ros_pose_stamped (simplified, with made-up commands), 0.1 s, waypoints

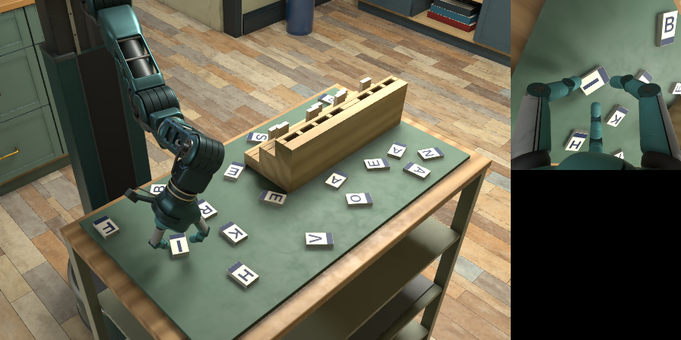R 578 -149 916, -30 13 -95, -13 98 17, 51, tips 0 -34 152, 29 17 153, -29 17 153. Base. Camera 1337 -547 1776, -60 49 -63, 63 78 0
pose: {position: {x: 0.5785, y: -0.1491, z: 0.9158}, orientation: {x: 0.076, y: -0.983, z: -0.075, w: 0.147}}
gripper: {position: 0.0505}
thumb: {thumb_x: 0.0000, thumb_y: -0.0341, thumb_z: 0.1524}
index: {index_x: 0.0290, index_y: 0.0168, index_z: 0.1530}
middle: {middle_x: -0.0287, middle_y: 0.0166, middle_z: 0.1529}
base: {forward: 0.0000, left: 0.0000, turn_left: 0.000}

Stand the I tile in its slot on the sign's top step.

pose: {position: {x: 0.5761, y: -0.1481, z: 0.8899}, orientation: {x: 0.073, y: -0.983, z: -0.075, w: 0.153}}
thumb: {thumb_x: 0.0000, thumb_y: -0.0340, thumb_z: 0.1524}
index: {index_x: 0.0292, index_y: 0.0167, index_z: 0.1529}
middle: {middle_x: -0.0289, middle_y: 0.0165, middle_z: 0.1528}
base: {forward: -0.0002, left: 0.0000, turn_left: 0.000}
